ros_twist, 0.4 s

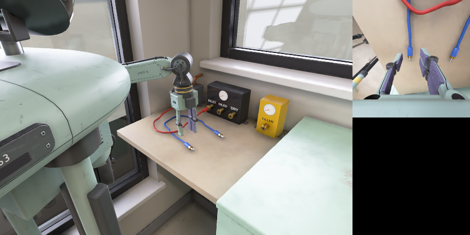R 590 -127 77, -4 -6 -100, 82 -57 0, 42. Base. Camera -79 -386 519, 80 36 -48, 39 -92 -5

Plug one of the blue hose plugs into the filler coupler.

twist: {linear: {x: -0.015, y: -0.004, z: -0.057}, angular: {x: 0.00, y: 0.00, z: -0.02}}
gripper: {position: 0.029}
cmd_vel: {linear: {x: 0.000, y: 0.000}, angular: {z: 0.000}}
